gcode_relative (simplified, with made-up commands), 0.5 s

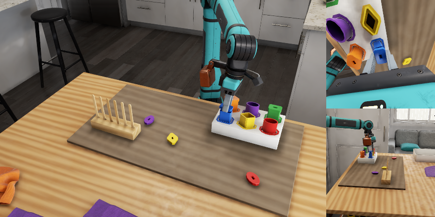R 446 285 992, 17 -5 -98, 97 21 15, 29. Camera 1287 686 1652, -62 -52 -59, -62 78 -4

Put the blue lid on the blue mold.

G91 G1 X-4.0 Y2.9 Z-1.9 A1.3 B4.7 C0.0 S0.4
